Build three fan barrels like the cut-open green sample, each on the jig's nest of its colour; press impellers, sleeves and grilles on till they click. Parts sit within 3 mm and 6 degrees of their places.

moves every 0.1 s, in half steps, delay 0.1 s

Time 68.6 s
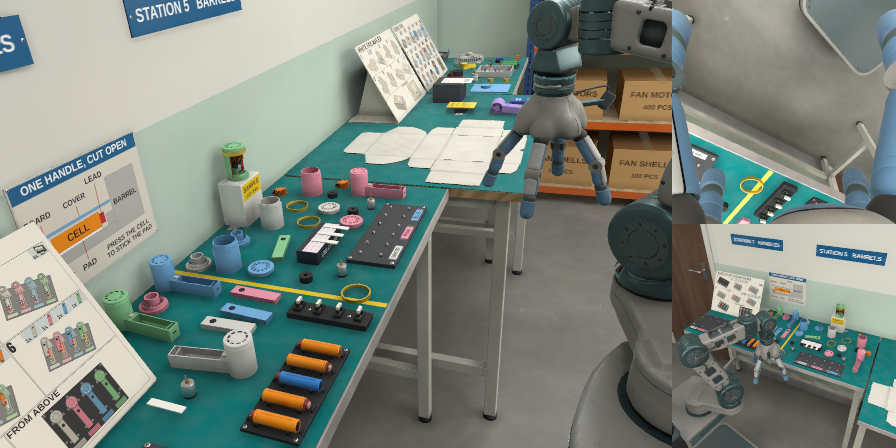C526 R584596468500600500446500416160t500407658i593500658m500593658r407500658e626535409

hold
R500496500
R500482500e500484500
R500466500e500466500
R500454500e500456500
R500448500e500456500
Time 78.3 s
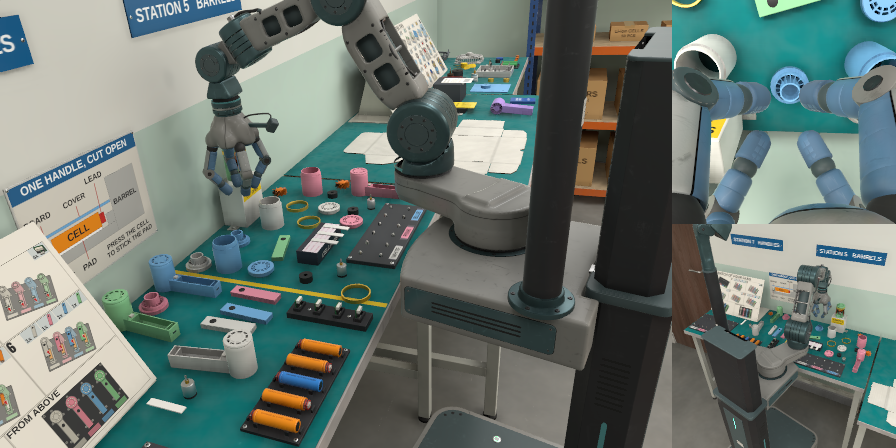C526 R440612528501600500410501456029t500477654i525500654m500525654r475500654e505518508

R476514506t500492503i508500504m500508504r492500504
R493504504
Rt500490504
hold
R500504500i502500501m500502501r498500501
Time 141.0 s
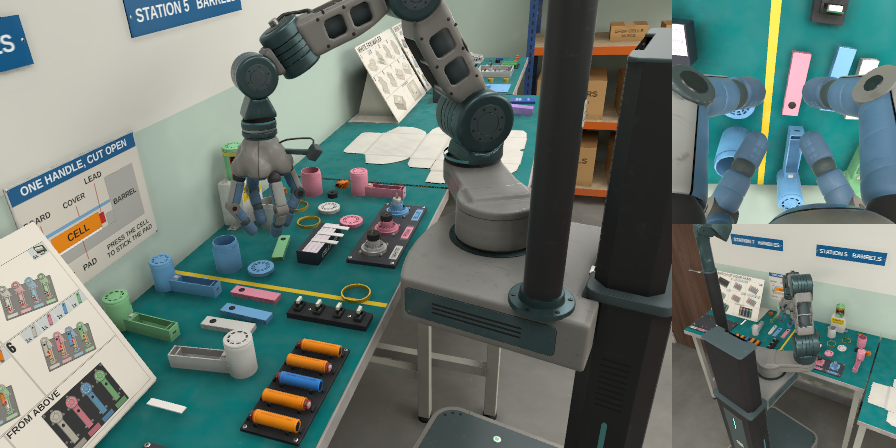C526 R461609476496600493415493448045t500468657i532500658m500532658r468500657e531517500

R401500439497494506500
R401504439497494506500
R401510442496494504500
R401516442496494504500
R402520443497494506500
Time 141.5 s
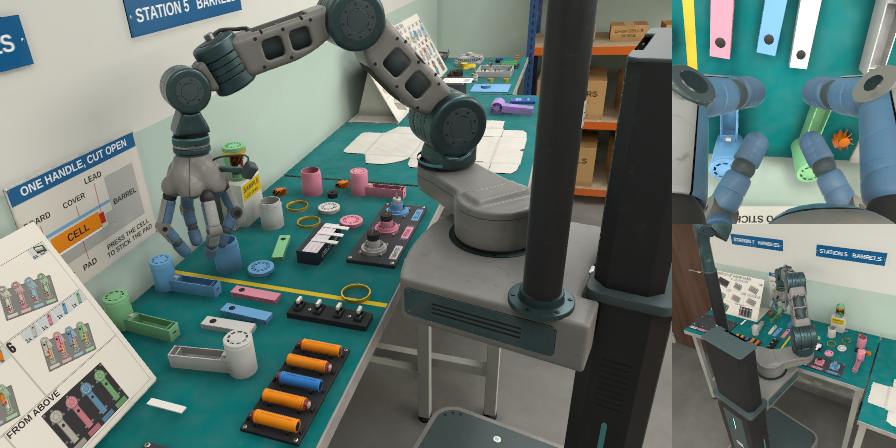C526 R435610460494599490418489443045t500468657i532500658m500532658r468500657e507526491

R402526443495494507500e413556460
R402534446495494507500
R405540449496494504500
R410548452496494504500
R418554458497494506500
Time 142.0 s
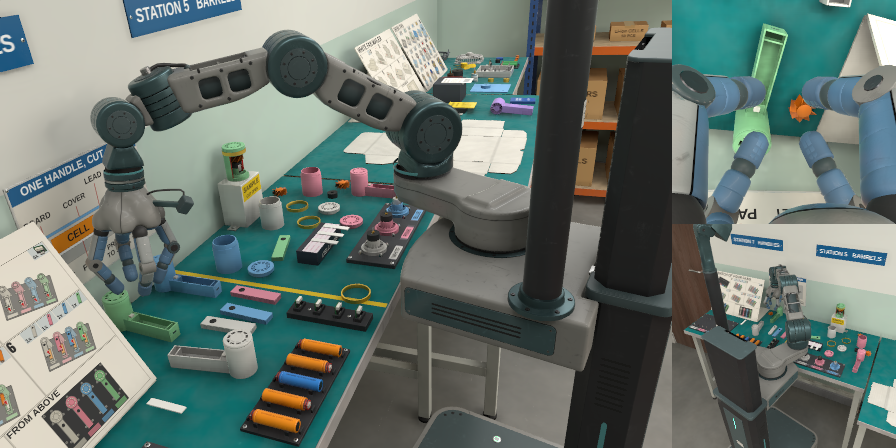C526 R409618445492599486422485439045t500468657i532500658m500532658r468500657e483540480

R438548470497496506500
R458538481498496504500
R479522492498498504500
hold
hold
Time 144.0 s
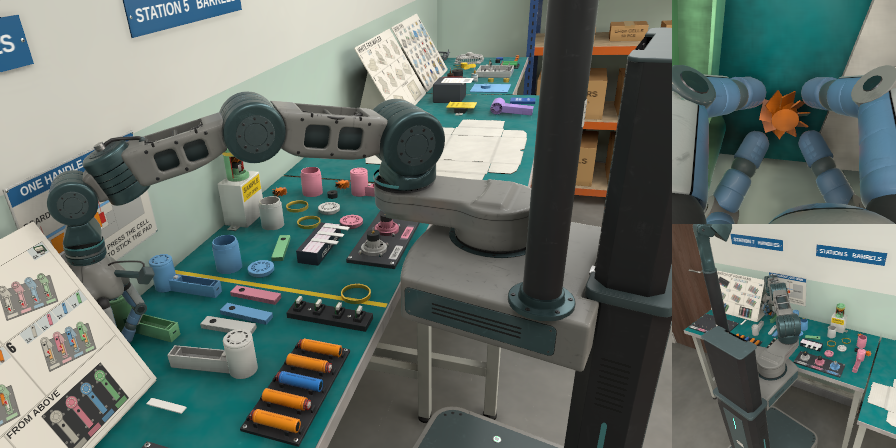C526 R395641438494600494420492441042t500469658i530500658m500530658r469500657e465561464

Rt500506500i495500500m500495500r505500500
Rt500501500i499500500m500499500r505500500
Rt500504498i493500497m500492496r506500497
Rt500511494i481500491m500480490r517500491
Rt500519491i471500484m500471484r527500485
R500502500t500519491i470500484m500470484r528500485
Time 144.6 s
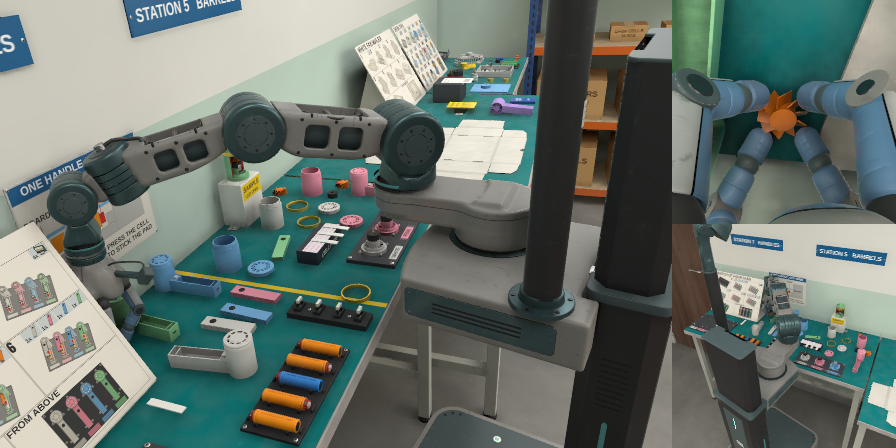C526 R395641438494600494420492441034t500472657i526500657m500525657r473500657e465561464

Ri471500484
Rm500471484
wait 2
R501488501e504498504
R503472503499498501500e511490512
R505452506494496505500
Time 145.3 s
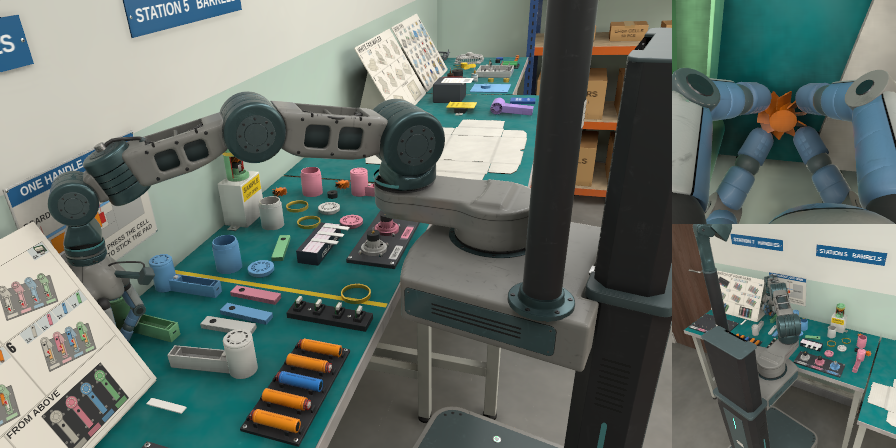C526 R395641438494600494420491441032t500473656i525500657m500525657r474500657e466560465

R510442508490494504500
R511446506487492504500
R514458506487492504500
R526462514
R540458526497500500500
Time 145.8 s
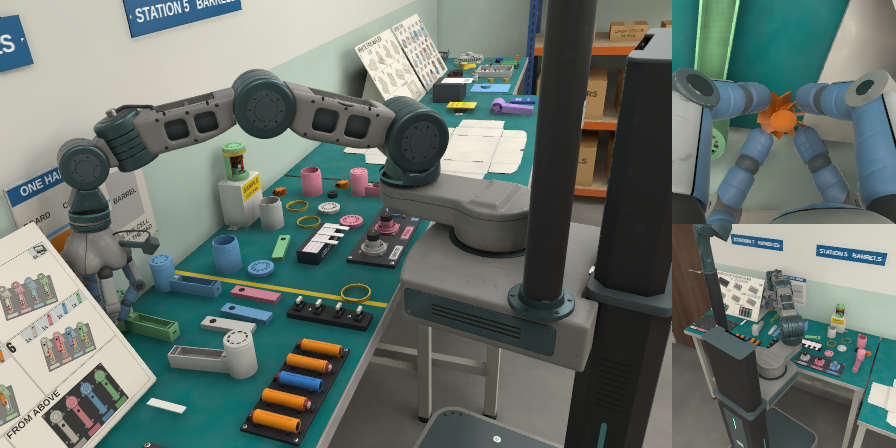C526 R397628439490598486424483437032t500473656i525500657m500525657r474500657e470552472

R560454540501504499500
R578456550501506499500
R589460559501506499500
R592468562502506496500e585454552
R592476562502506496500e585460549
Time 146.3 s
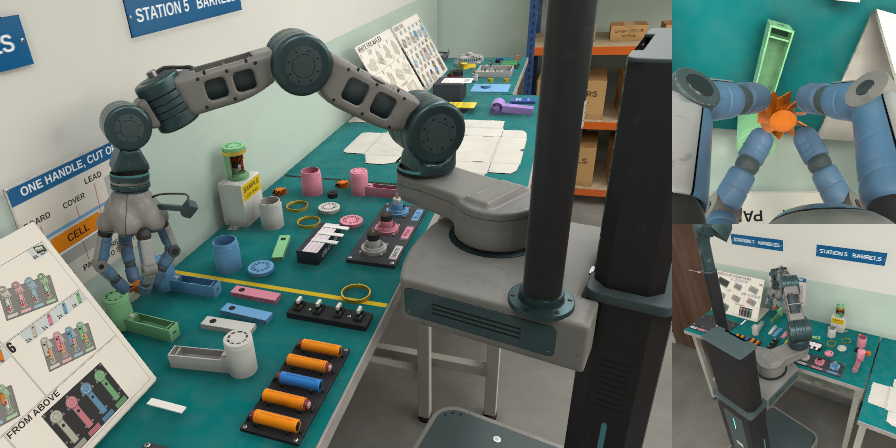C526 R414617450489598486422482440032t500473656i525500657m500525657r474500657e487538483

R593482564502504496500e587454545
R593488567503504497500e586454541
R592492568503506497500
R593496570502506496500
R594498568502506496500
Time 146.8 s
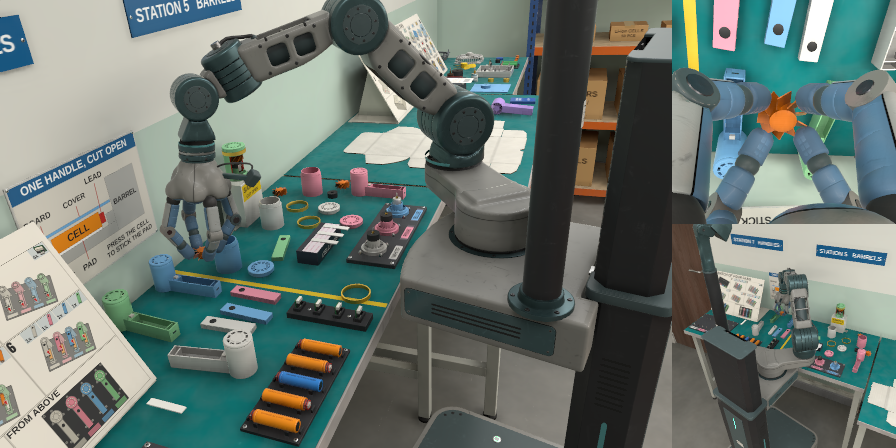C526 R438613467489599488419484444032t500473656i525500657m500525657r474500657e511527495

R592502568502506496500
R592504568503506497500
R592508568503506497500
R590508567503506497500
R589510568502506496500
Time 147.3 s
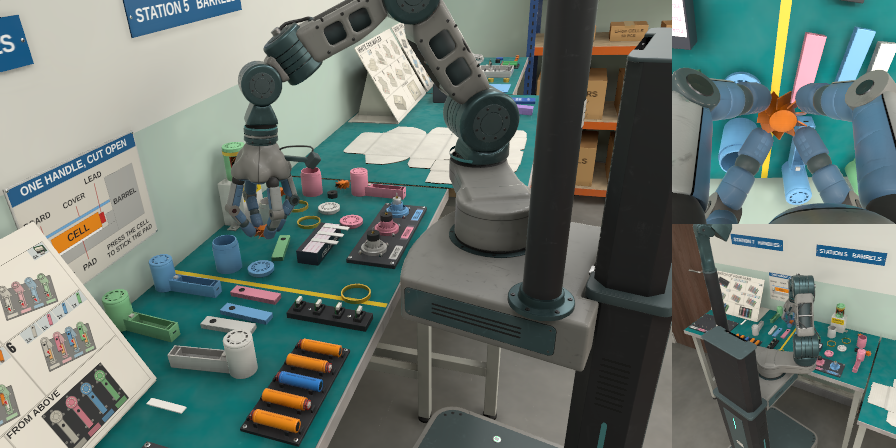C526 R463614485490599490416486448032t500473656i525500657m500525657r474500657e533518503

R590512569502506496500
R590512569
R589514568503506497500e575490508
R589516568503506497500e571494503
R589516568503506497500
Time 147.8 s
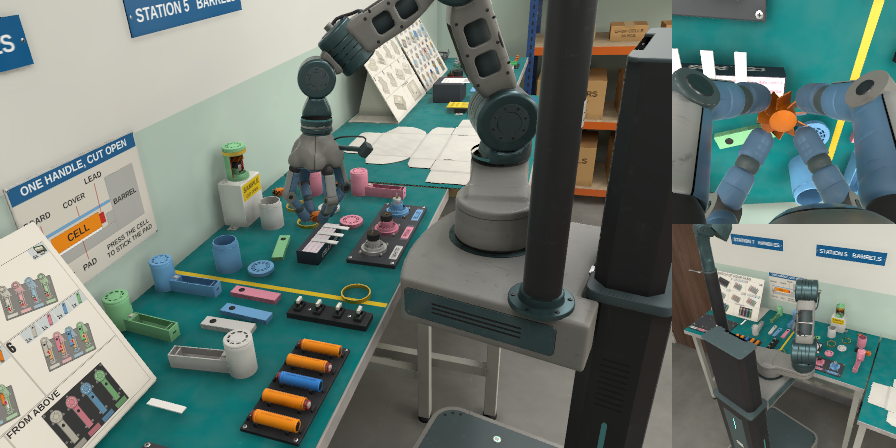C526 R484616501491599492413488451032t500473656i525500657m500525657r474500657e553514507

R589514568501506499500
R587516569501506499500
R586516568503506497500
R578516562503506497500
R563514548
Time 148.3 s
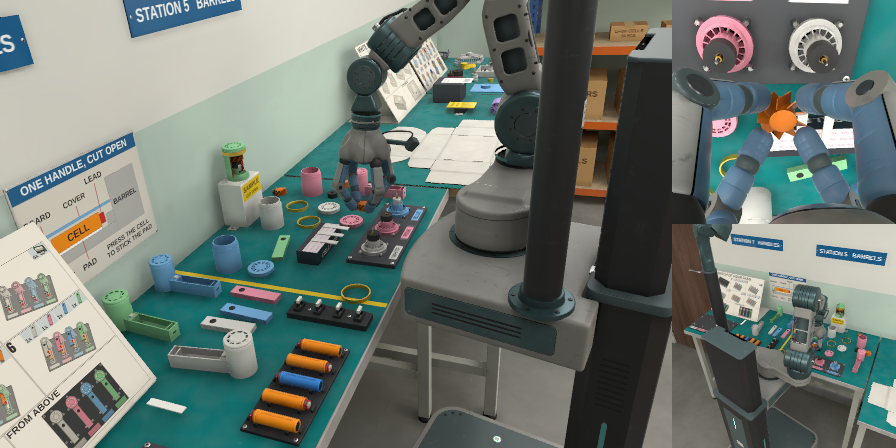C526 R510621521491599495410490457032t500473656i525500657m500525657r474500657e569512507

R544512533501502499500
R522508518501502499500
hold
R500500500
hold
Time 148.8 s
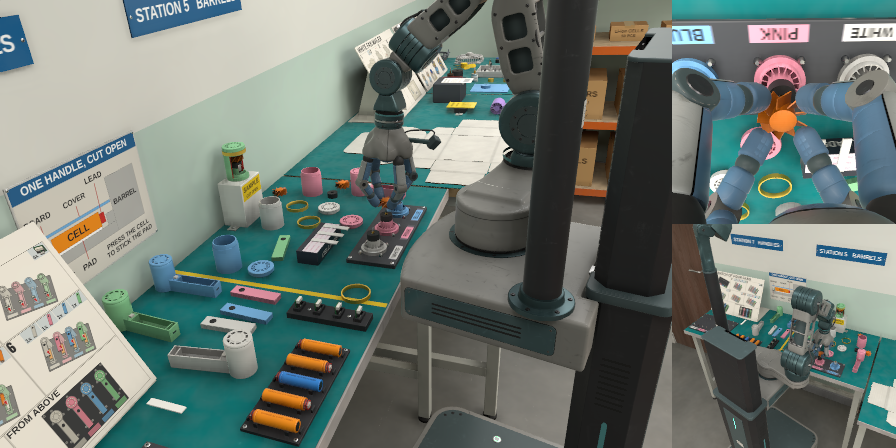C526 R520624528492600496409491459032t500473656i525500657m500525657r474500657e574511507

hold
R499510499
R499518499
R497522500
R500520500
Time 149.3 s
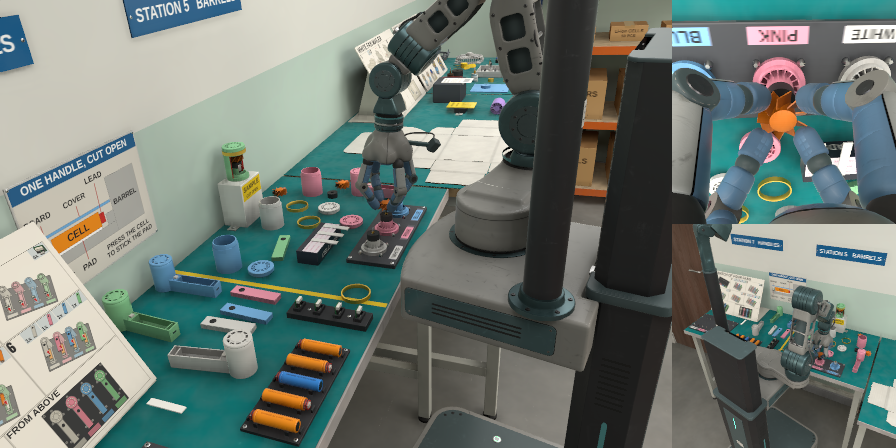C526 R520626528492600496409491459032t500473656i525500657m500525657r474500657e572512508

R500520500
R500516500
R500520500t500517493r528500485
R501522499t500518492
R501520499
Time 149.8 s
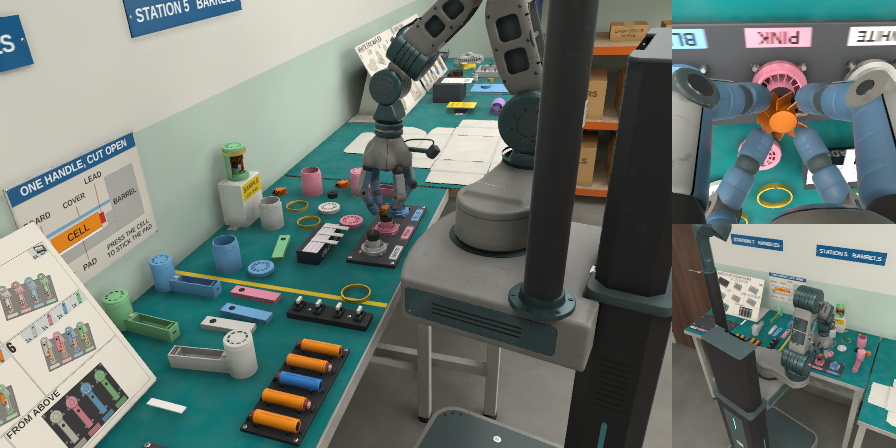C526 R520629528492600496409491459032t500473656i525500657m500525657r474500656e570512509

R500520500
hold
hold
R501512499t500514495i478500490m500477489r521500490
R501504499t500505498i492500497m500492497r507500497
R501504499t500499500i501500500m500501500r499500500
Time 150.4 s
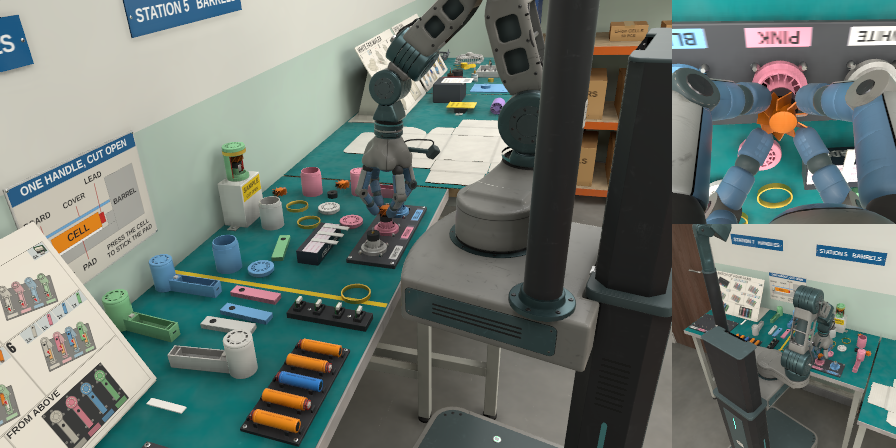C526 R520629528492600496409491459032t500473656i525500657m500525657r474500656e570512509

Rt500497500i503500500m500503500r497500500
Rt500495500i505500500m500505500r495500500
R500500500t500498500i503500500r498500500
R497484503t500492500i509500500m500510500r492500500
R491466511t500490501i512500500m500512500r489500501
